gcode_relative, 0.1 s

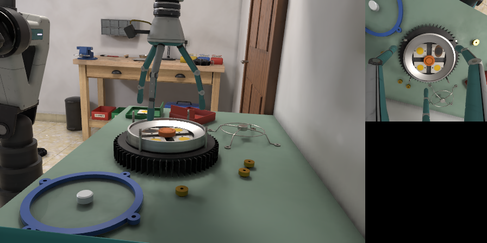R 530 -223 128, 0 0 -100, 19 98 0, 175, tips 0 -94 200, 82 47 200, -82 47 200. Base. Camera 612 -910 294, -5 96 -28, 100 7 4

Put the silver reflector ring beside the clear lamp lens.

G91 G1 X0.6 Y1.4 Z-0.1
